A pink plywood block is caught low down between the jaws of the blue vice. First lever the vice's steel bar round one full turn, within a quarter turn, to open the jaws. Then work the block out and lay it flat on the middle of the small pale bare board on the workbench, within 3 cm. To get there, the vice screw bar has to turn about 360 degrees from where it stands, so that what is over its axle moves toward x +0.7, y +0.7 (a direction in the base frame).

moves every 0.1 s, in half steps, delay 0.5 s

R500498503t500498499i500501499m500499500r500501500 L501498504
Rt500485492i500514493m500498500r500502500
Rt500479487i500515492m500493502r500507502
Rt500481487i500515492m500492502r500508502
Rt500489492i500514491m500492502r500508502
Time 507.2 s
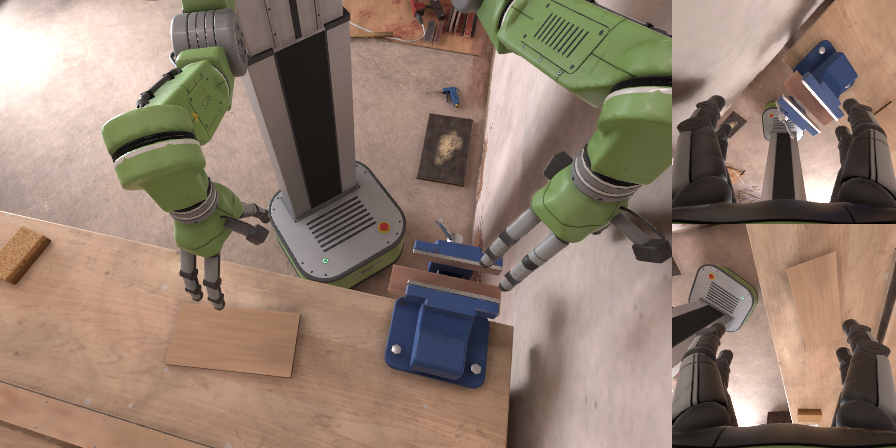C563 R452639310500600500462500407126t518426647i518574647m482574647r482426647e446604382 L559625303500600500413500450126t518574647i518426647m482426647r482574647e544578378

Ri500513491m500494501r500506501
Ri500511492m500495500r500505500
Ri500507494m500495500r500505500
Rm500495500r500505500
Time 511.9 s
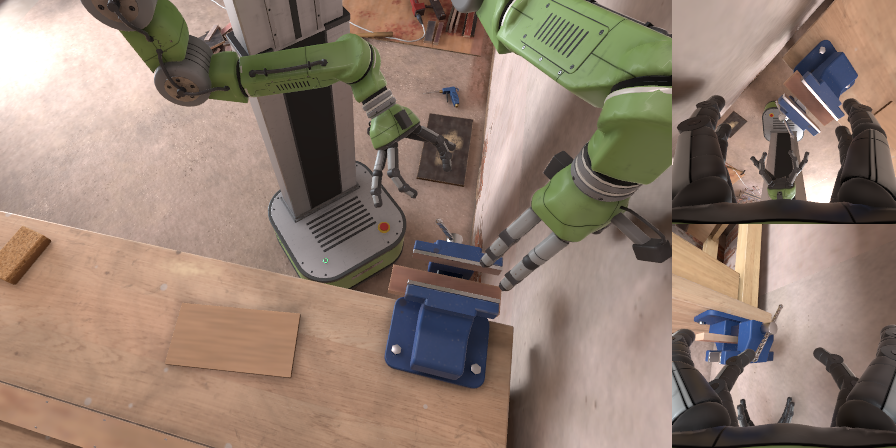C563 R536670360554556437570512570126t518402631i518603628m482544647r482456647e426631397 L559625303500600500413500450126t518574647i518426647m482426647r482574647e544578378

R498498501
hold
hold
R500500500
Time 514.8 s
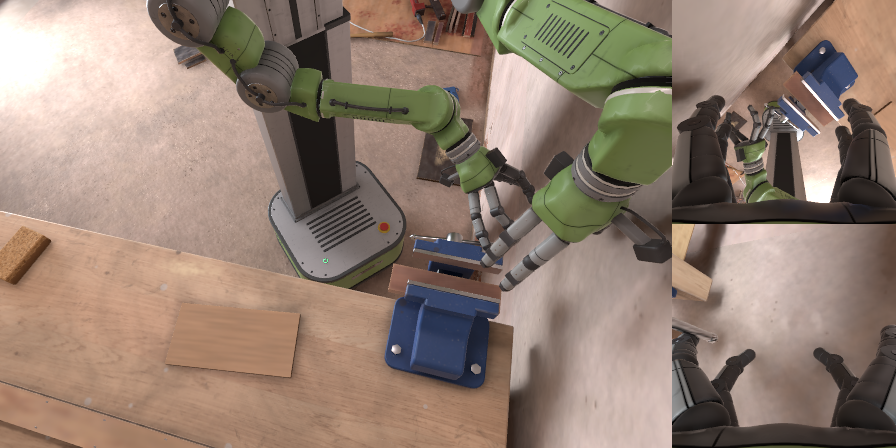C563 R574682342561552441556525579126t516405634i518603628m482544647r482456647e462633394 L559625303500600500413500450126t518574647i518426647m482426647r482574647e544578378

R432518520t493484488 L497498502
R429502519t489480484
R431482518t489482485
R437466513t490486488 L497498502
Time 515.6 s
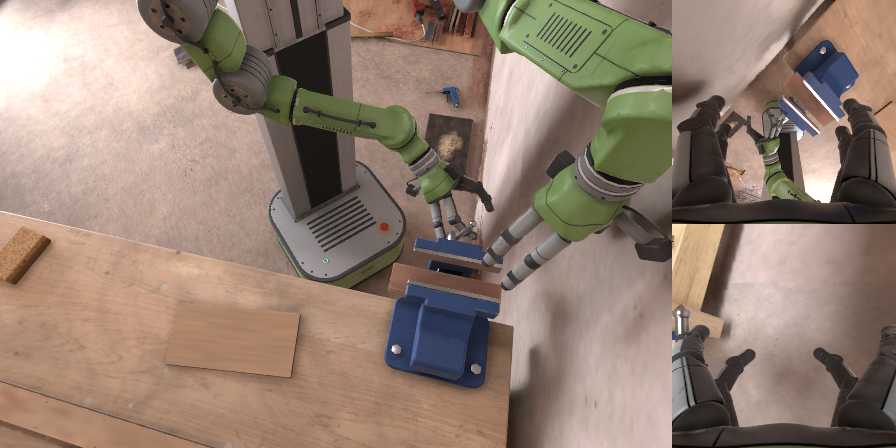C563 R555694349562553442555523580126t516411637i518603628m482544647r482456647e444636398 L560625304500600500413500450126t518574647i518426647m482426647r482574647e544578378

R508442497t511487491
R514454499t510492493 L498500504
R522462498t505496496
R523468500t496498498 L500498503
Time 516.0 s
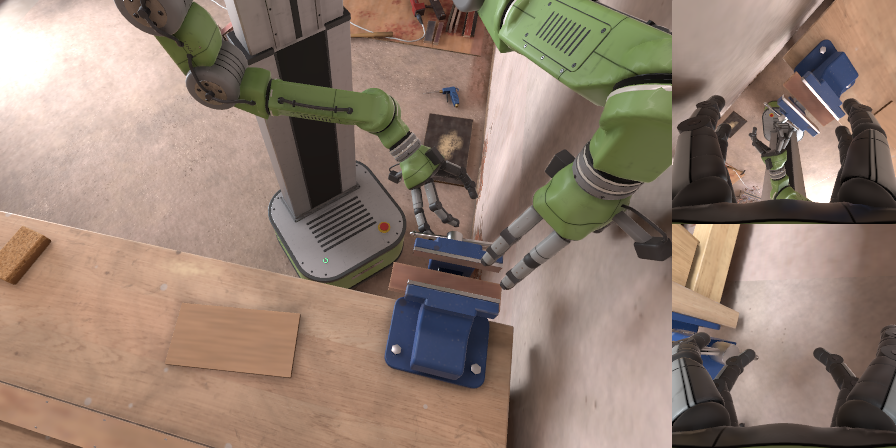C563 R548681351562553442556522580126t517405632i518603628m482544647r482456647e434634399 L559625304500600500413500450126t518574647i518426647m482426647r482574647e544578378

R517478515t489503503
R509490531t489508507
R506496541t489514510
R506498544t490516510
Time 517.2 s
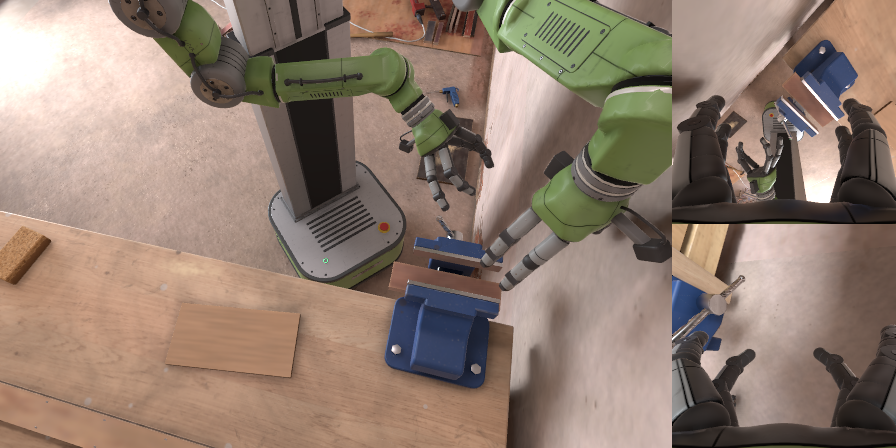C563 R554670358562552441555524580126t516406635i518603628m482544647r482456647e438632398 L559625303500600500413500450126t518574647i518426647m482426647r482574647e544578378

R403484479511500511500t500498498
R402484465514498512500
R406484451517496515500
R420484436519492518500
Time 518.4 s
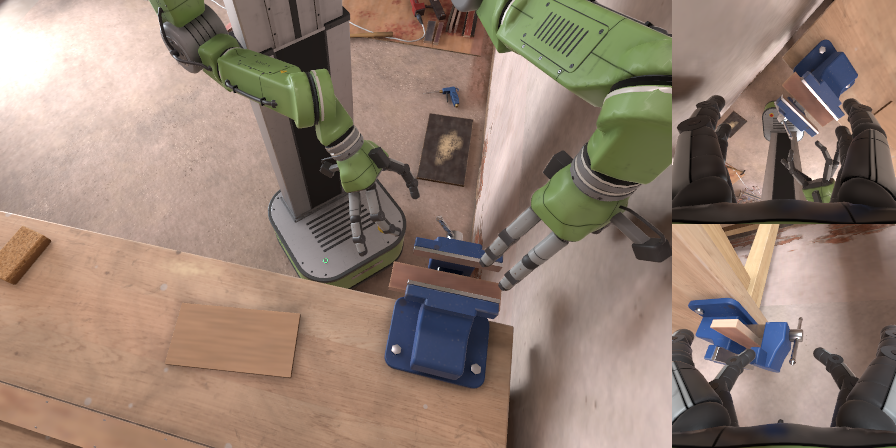C563 R515663335552578466542512590126t518401631i518603628m482544647r482456647e431627412 L559625304500600500413500450126t518574647i518426647m482426647r482574647e544578378

R485490464507492509500
R493494488
R500498503501500502500
hold
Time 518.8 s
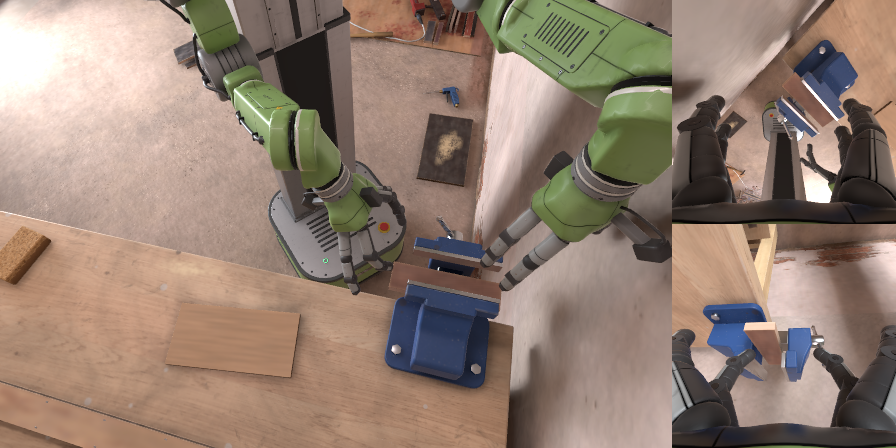C563 R508661317546587485528502596126t518402631i518603628m482544647r482456647e446631395 L559625303500600500413500450126t518574647i518426647m482426647r482574647e544578378

hold
R504510499
R512526496
R519538495
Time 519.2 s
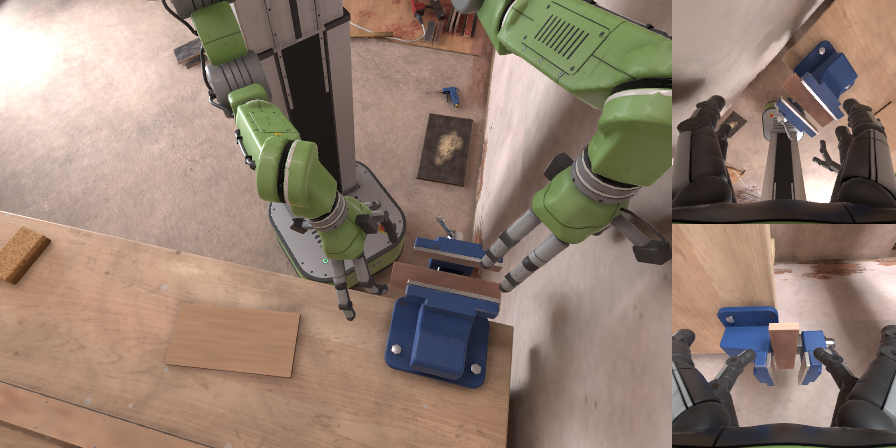C563 R507660314544589489525500597126t518402631i518603628m482544647r482456647e449630388 L559625303500600500413500450126t518574647i518426647m482426647r482574647e544578378

R523542497
R520540500
R514530499
R510518500
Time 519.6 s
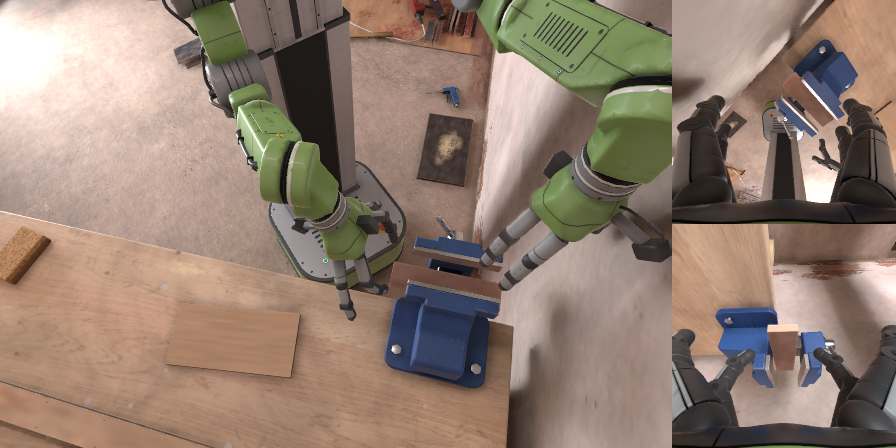C563 R508663313544589489525500597126t518402631i518603628m482544647r482456647e449630387 L559625303500600500413500450126t518574647i518426647m482426647r482574647e544578378

hold
hold
Rm500498500r500502500
Rm500487500r500513500e502512499
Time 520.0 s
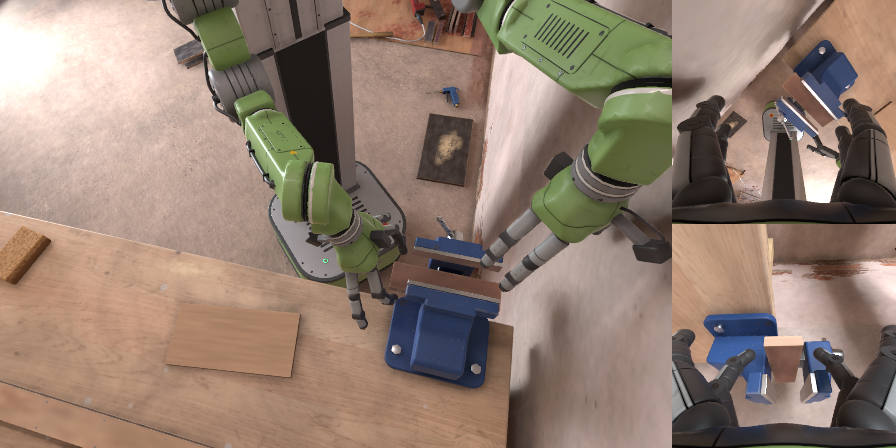C563 R512672312544589489525499597126t518402631i518603628m482544647r482456647e450631387 L559625303500600500413500450126t518574647i518426647m482426647r482574647e544578378

Rm500488500r500512500e502514496 Le500496497
Rm500485498r500515498
Rm500485497r500515497
Rm500485497r500515497
R500498503m500485496r500515496
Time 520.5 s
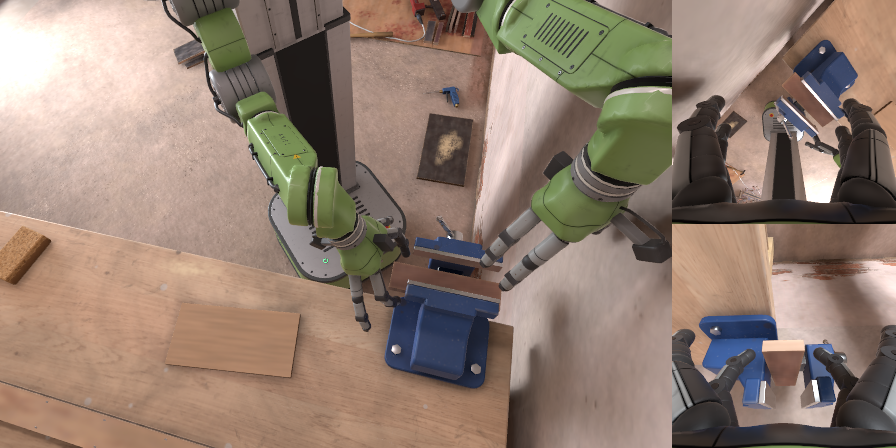C563 R513673312544589489525500597126t518402631i518603628m482543647r482457647e450632387 L559625303500600500413500450126t518574647i518426647m482426647r482574647e544578378

hold
hold
hold
R501494507
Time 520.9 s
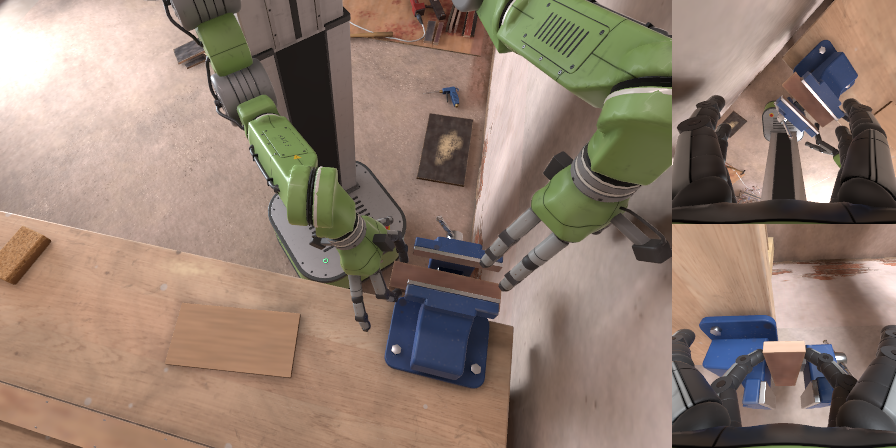C563 R513673312544589489526500597126t518402631i518603628m482530646r482470646e450633386 L559625303500600500413500450126t518574647i518426647m482426647r482574647e544578378

R500486513
R499474511
R498466507
R500456503
R500446503
R501432502
R503418500
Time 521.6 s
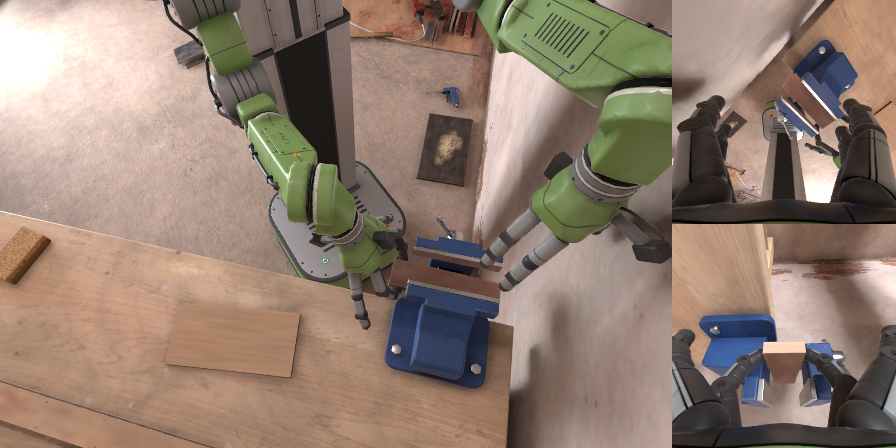C563 R512671313544589488526500597126t518402631i518603628m482530646r482470646e450633387 L559625303500600500413500450126t518574647i518426647m482426647r482574647e544578378

R510404500
R514396499
R514394499
R510394500
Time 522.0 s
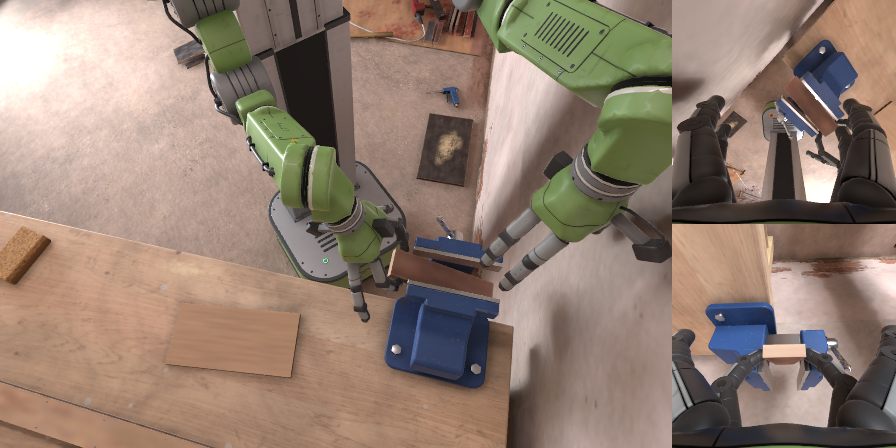C563 R512660314544589488526500597126t518402631i518603628m482530646r482470646e451631385 L559625303500600500413500450126t518574647i518426647m482426647r482574647e544578378

R504390502499500498500
R495394504499500496500
R476404498498498494500
R455418491498498494500
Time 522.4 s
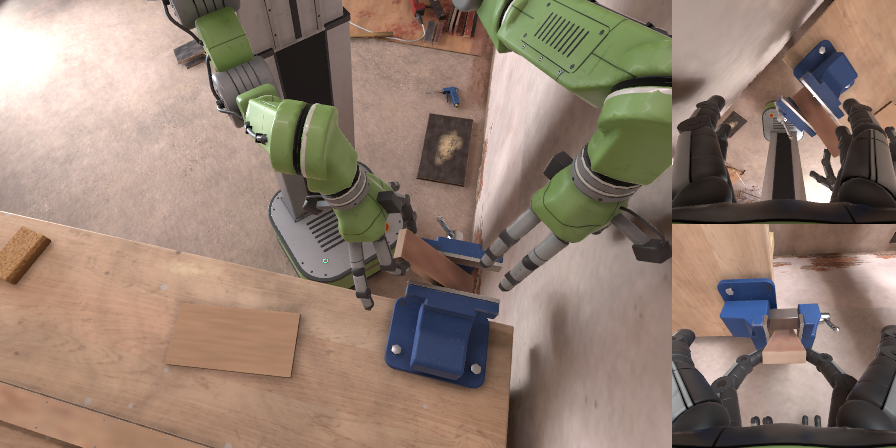C563 R514639313544589488526500597126t518402631i518603628m482530646r482470646e456624376 L559625303500600500413500450126t518574647i518426647m482426647r482574647e544578378

R428454479499496493500
R408490470499494493500
R402512465498494494500e457484510 Le500502497
R402524465498494494500e462490509 Le502504496
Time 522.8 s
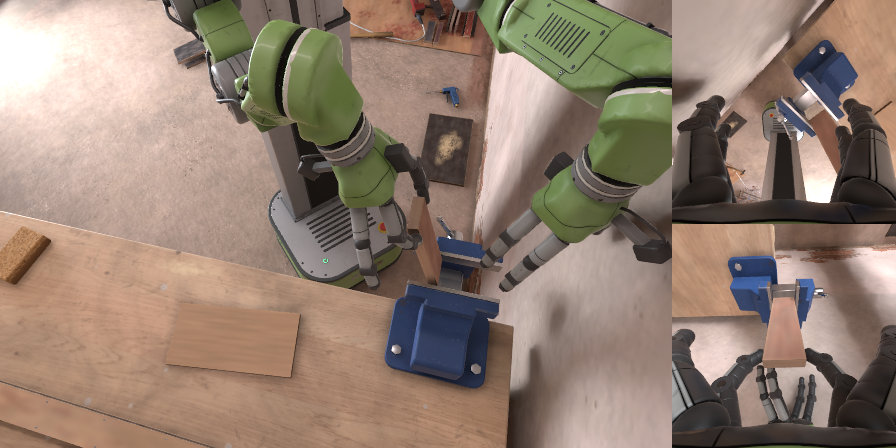C563 R514616312546588488526500597126t518402631i518603628m482530646r482470646e458611371 L559625303500600500413500450126t518574647i518426647m482426647r482574647e544578378

R406536467498494494500
R410546468498496494500
R416552469498496494500
R417556471498494494500
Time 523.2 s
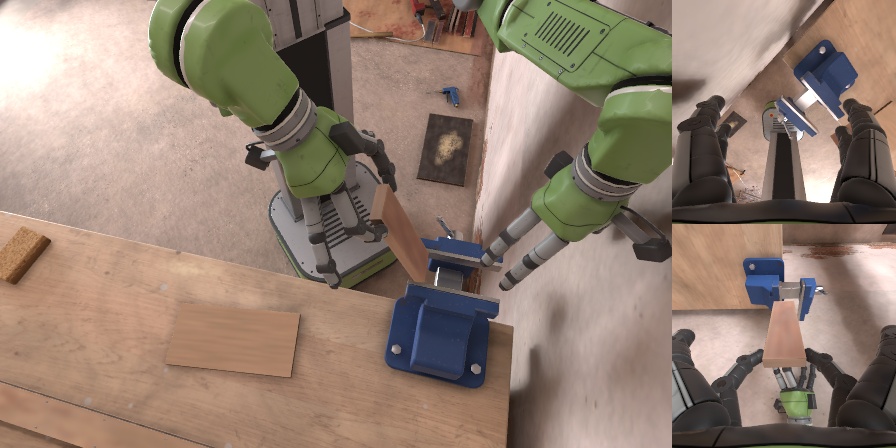C563 R498609307551586489522500598126t518402631i518603628m482530646r482470646e450604372 L559625304500600500413500450126t518574647i518426647m482426647r482574647e544578378

R417558471498494494500
R421560473498496494500
R425560475499496496500
R434556477498496497500
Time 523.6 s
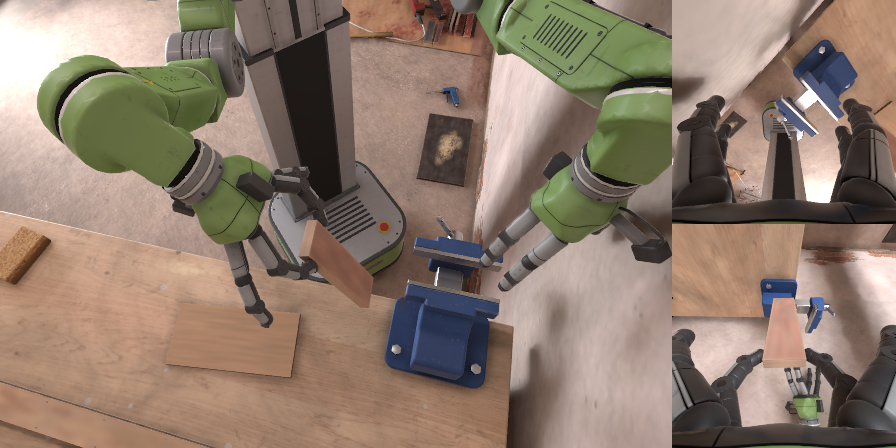C563 R475619298556582490517500598126t518402631i518603628m482530646r482470646e443606371 L559625303500600500413500451126t518574647i518426647m482426647r482574647e544579378

R449544484498498497500
R464530490499498498500
R483512498
hold
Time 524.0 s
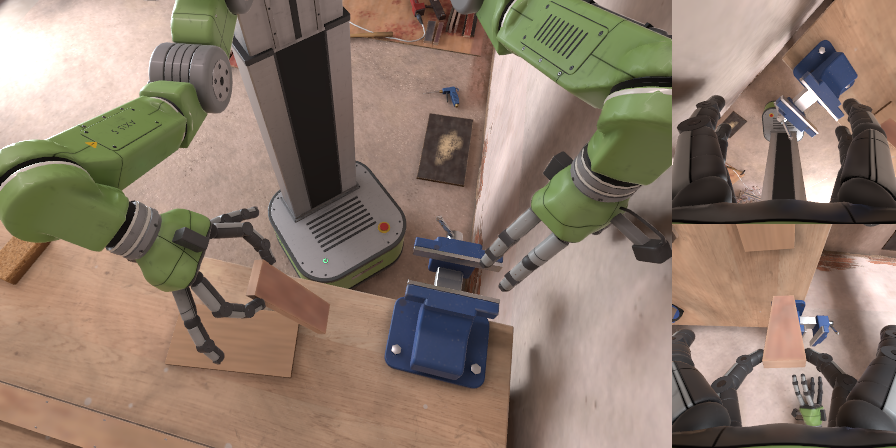C563 R458633292561579493513499599126t518402631i518603628m482530646r482470646e437609367 L559625303500600500413500450126t518574647i518426647m482426647r482574647e544579378

R501498504
hold
R500500503
R495510504
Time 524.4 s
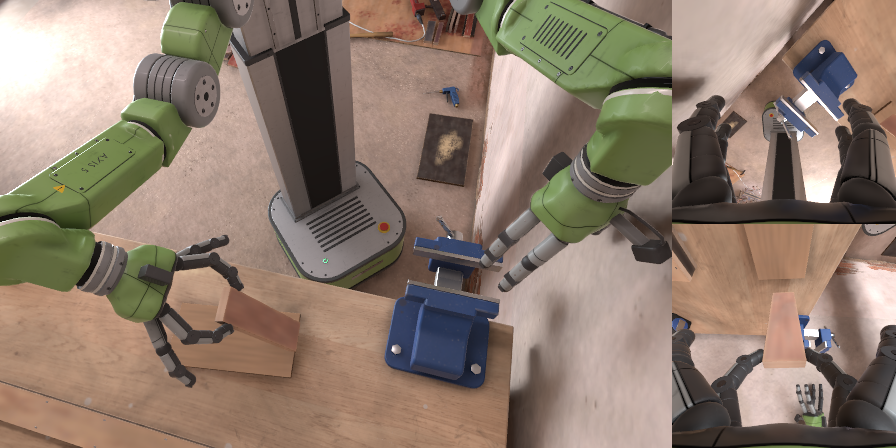C563 R449640288563578494511500599126t518402631i518603628m482530646r482470646e433610364 L559625303500600500413500450126t518574647i518426647m482426647r482574647e544579378

R488522504
R484528505
R478528504
R472526506
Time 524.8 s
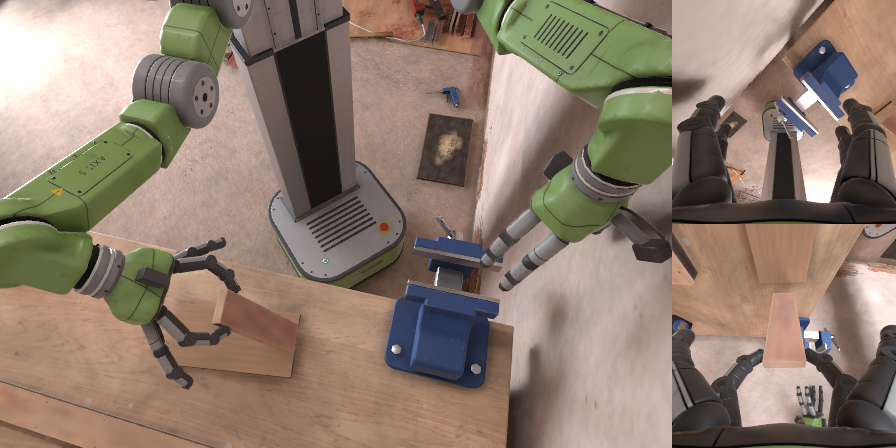C563 R449640288562578493511500599126t518402631i518603628m482530646r482470646e434610364 L559625303500600500413500450126t518574647i518426647m482426647r482574647e544579378

R466522506
R461522508
R456522509500500503500
R452528509501500507500
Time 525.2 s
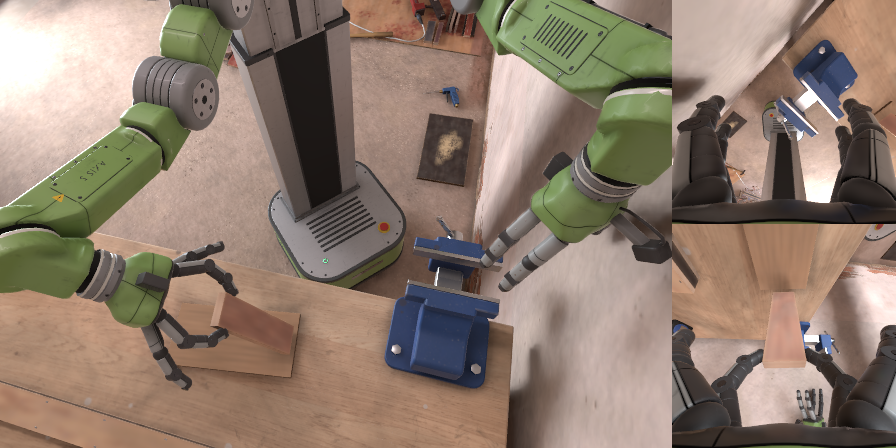C563 R446646289562578493511500599126t518402631i518603628m482530646r482470646e432612365 L559625303500600500413500450126t518574647i518426647m482426647r482574647e544579378

R449538509500500510500
R449548509500500510500
R452554507500500510500
R456560506501502512500
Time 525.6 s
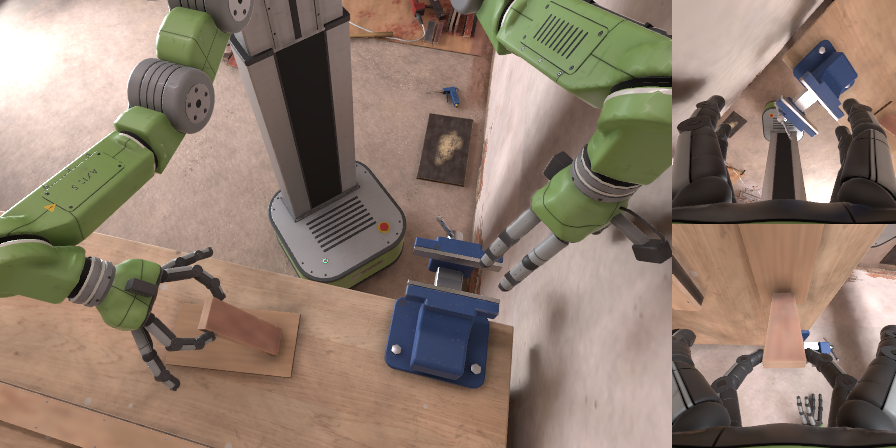C563 R437652289562578493511500599126t518402631i518603628m482530646r482470646e429612364 L559625303500600500413500450126t518574647i518426647m482426647r482574647e544579378

R462564507501502512500
R472566506500500510500
R479564506500500510500
R488554504
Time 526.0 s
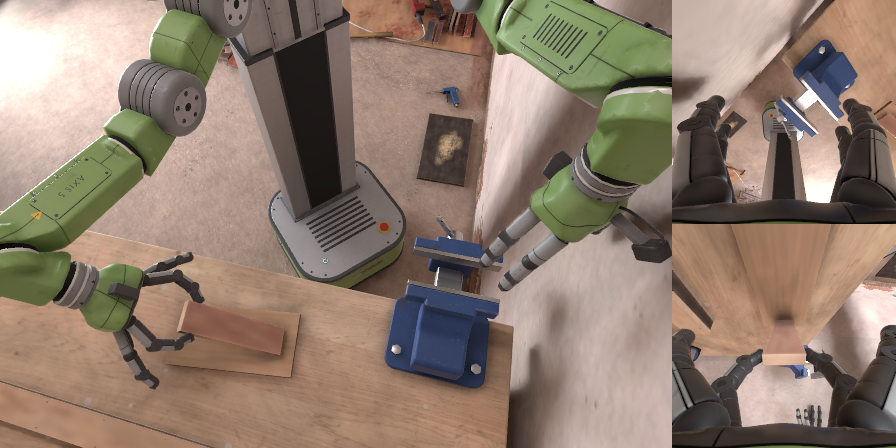C563 R427661291557582494511500599126t518402631i518603628m482530646r482470646e426613363 L559625303500600500413500450126t518574647i518426647m482426647r482574647e544579378

R494546505e498520497
R498532504
R500520503
R500506503
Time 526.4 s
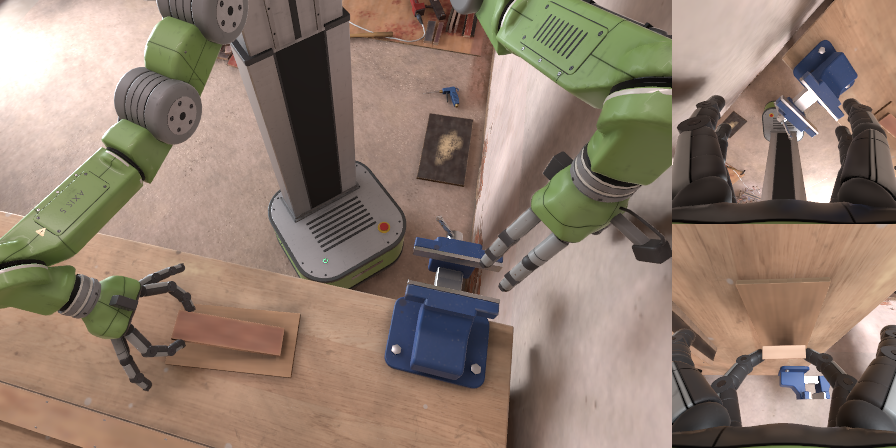C563 R419677292551586495511500599126t518402631i518603628m482530646r482470646e424616362 L559625303500600500413500450126t518574647i518426647m482426647r482574647e544579378

R501500504
hold
hold
hold
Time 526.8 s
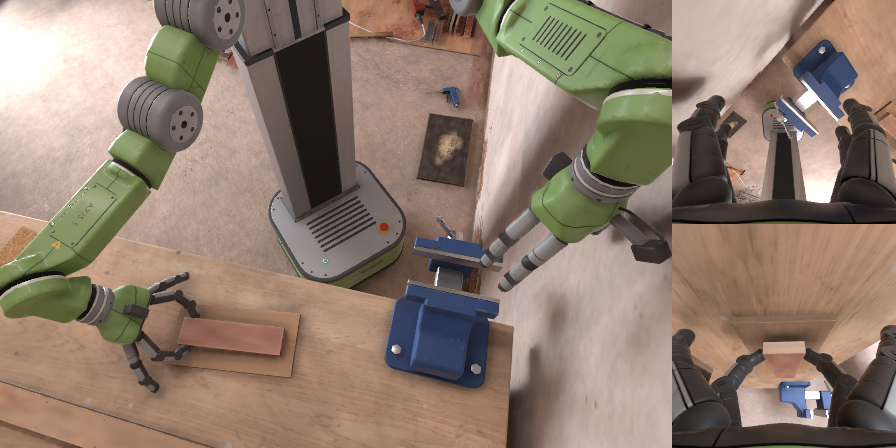C563 R418685292550586495511500599126t518402631i518603628m482530646r482470646e424619362 L559625303500600500413500450126t518574647i518426647m482426647r482574647e544579378

Rm500510500r500490500
Rm500515501r500485501
Rm500515501r500485501
Rm500515500r500485500
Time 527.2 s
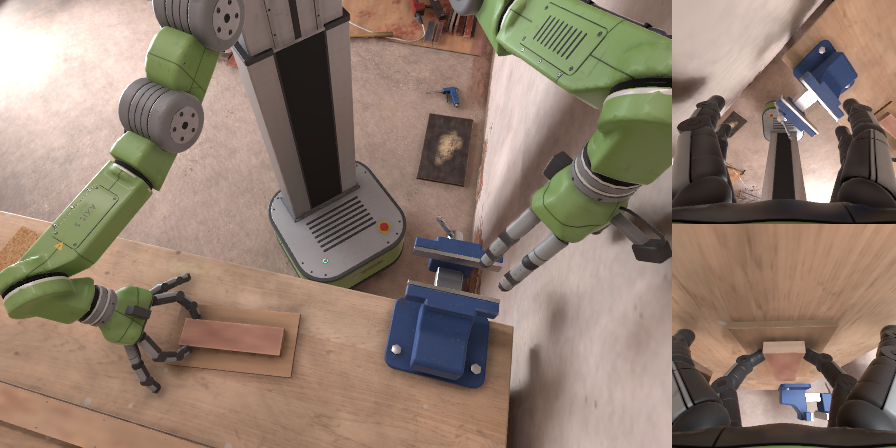C563 R418686292550586494511500599126t518402631i518603628m482530646r482470646e424619362 L559625303500600500413500450126t518574647i518426647m482426647r482574647e544579378

Rm500514500r500487500
Rm500510500r500491500
Rm500504500
Rr500499500
hold
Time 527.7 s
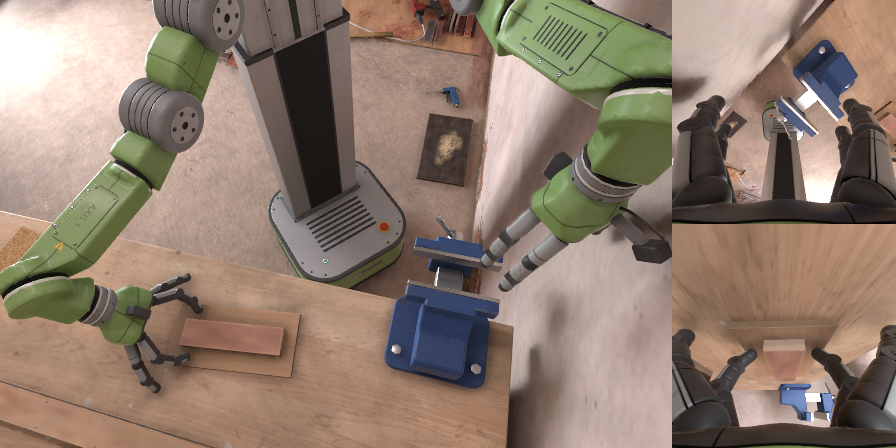C563 R418686292550586494511500599126t518402631i518603628m482548646r482452647e424619362 L559625303500600500413500450126t518574647i518426647m482426647r482574647e544579378

hold
R494482502t500525516i500470518m500519500r500481500
R488462504t500524516i500471518r500480500
R481442505m500515499
R476430506
R476424506i500497502
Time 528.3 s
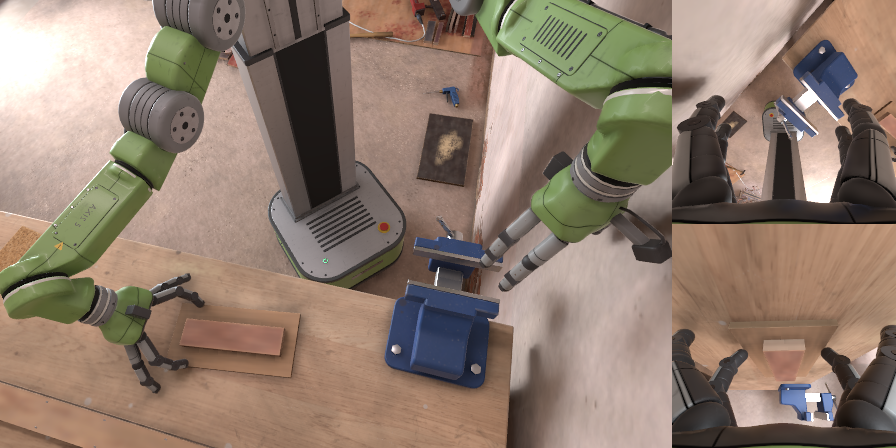C563 R418686292550586494511500599126t518402631i518603628m482554647r482446647e424619362 L559625303500600500413500450126t518574647i518426647m482426647r482574647e544579378

R476426506
R481440505
R485454504
R492474503
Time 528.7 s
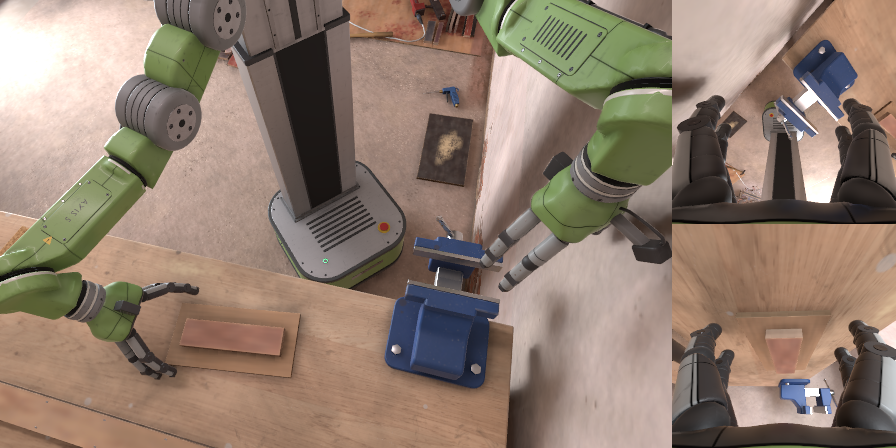C563 R414677292550586494511500599126t518425646i518576645m482573646r482426647e423616362 L559625303500600500413500450126t518574647i518426647m482426647r482574647e544579378

hold
hold
hold
hold
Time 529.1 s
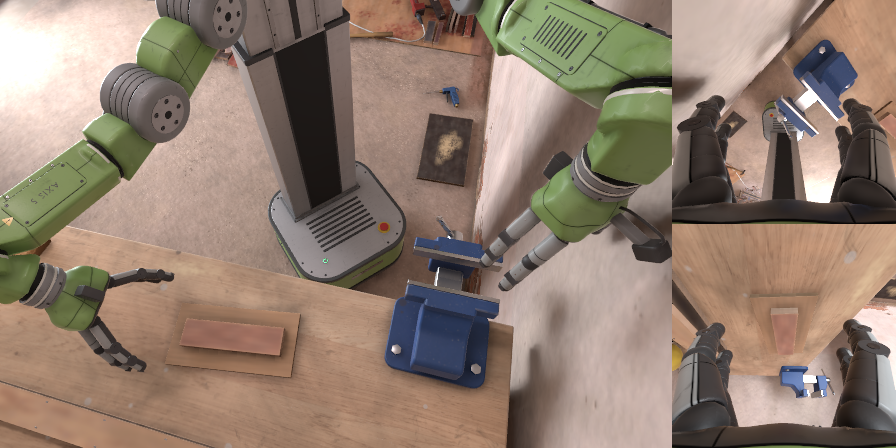C563 R409661293550586494511500599126t518426647i518574647m482574646r482426647e420610361 L559625303500600500413500450126t518574647i518426647m482426647r482574647e544579378

R501498504
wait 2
Re502514499
Re502514499
hold
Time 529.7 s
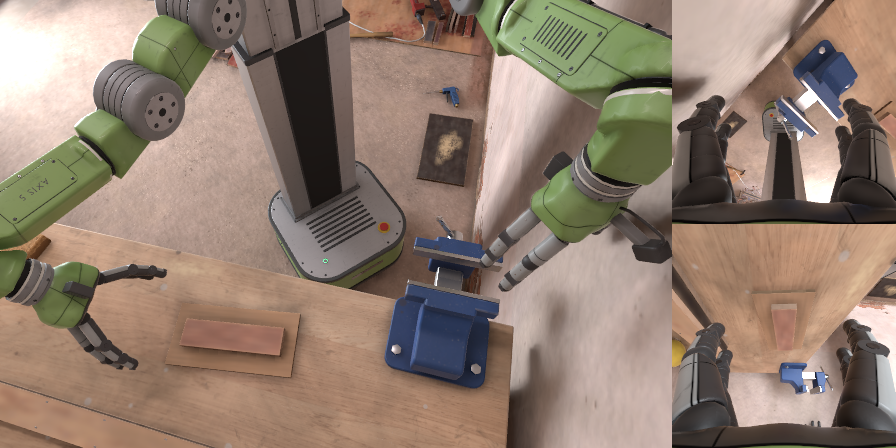C563 R409661293550586494511500599126t518426647i518574647m482574646r482426647e420610361 L559625303500600500413500450126t518574647i518426647m482426647r482574647e544579378

hold
hold
R501496504
hold
hold
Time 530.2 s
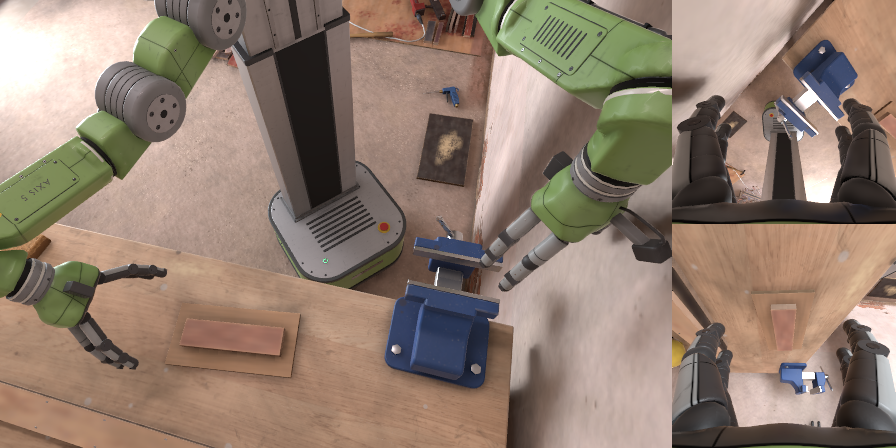C563 R409661293550586494511500599126t518426647i518574647m482574646r482426647e420611361 L559625303500600500413500450126t518574647i518426647m482426647r482574647e544579378

hold
hold
hold
hold
hold
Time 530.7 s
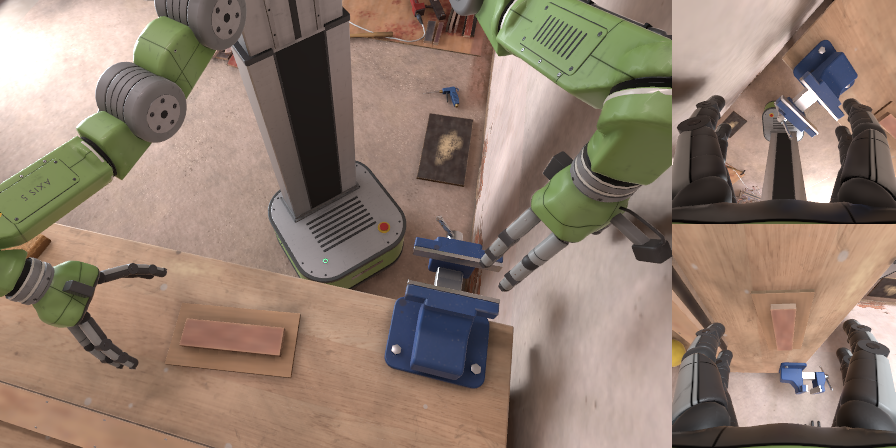C563 R409661293550586494511500599126t518426647i518574647m482574646r482426647e420611361 L559625303500600500413500450126t518574647i518426647m482426647r482574647e544579378

hold
hold
hold
hold
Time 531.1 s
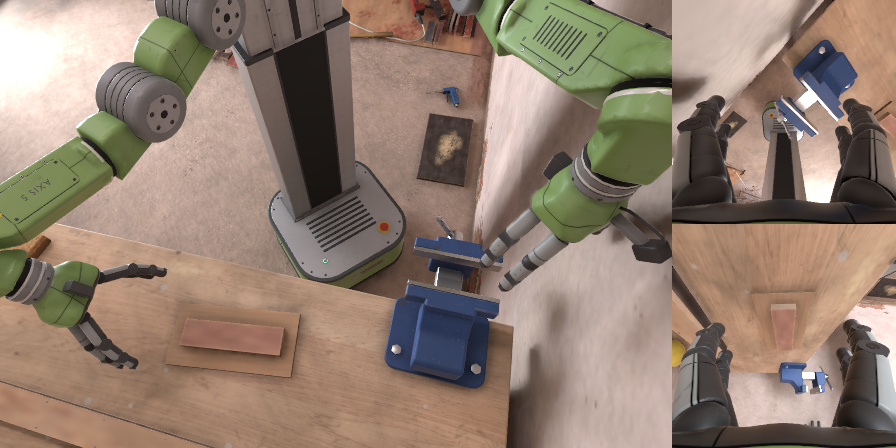C563 R409661293550586494511500599126t518426647i518574647m482574646r482426647e420611361 L559625303500600500413500450126t518574647i518426647m482426647r482574647e544579378

done
